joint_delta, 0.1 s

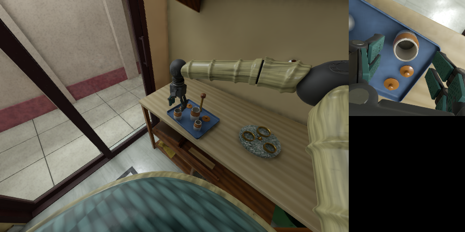R joints 107 -7 80 89 107 78 -87, 575 353 125, 0 0 -100, 0 100 0, 77. Torso joints 553. Camera 115 47 602, 56 40 -72, 59 -81 0

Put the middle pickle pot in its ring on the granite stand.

R493500494501493493501500
